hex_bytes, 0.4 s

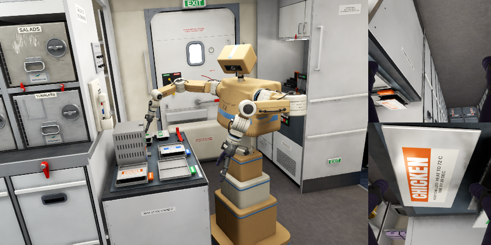R -349 640 1888, -37 93 0, 0 0 -100, 102, tips 0 -60 146, 0 59 147. L 117 561 1031, -41 91 0, -1 0 -100, 126, tips 0 75 146, 0 -74 147. Base. Camera 713, -2 30 95, 100 8 0

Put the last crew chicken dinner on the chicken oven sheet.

8087FD9517F47F37E53038008008008008008008047FF7FC800800800000800800800800800800800800800
